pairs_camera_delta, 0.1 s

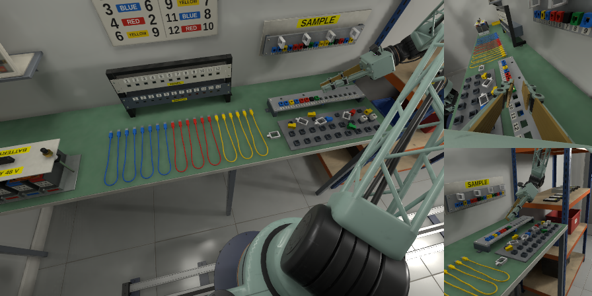R 499 -295 942, -82 34 47, 18 -62 76, 26. Base. Camera 1579, 0 -54 -84

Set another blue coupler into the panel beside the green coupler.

position x=+4 y=-10 z=+3 rotation rx=-5.0 ry=+8.0 rz=+2.2 | base forward=+0 left=+0 turn_left=+0.0
